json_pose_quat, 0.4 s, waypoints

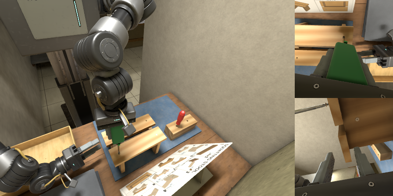R 506 -49 147, -8 100 0, 1 0 -100, 41. L 600 13 308, -1 0 -100, -27 -96 1, 42. Base. Camera 850 -86 723, -56 48 -68, 58 81 9
{"right": {"position": [0.506, -0.049, 0.147], "rotation": [0.707, -0.707, -0.029, 0.025], "gripper": 0.041}, "left": {"position": [0.600, 0.013, 0.308], "rotation": [0.003, 0.991, -0.136, -0.003], "gripper": 0.042}, "base": [0.000, 0.000, 0.000]}

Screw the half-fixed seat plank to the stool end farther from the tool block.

{"right": {"position": [0.509, -0.049, 0.146], "rotation": [0.706, -0.707, -0.028, 0.026]}, "left": {"position": [0.602, 0.014, 0.294], "rotation": [0.001, 0.990, -0.142, 0.000], "gripper": 0.032}}
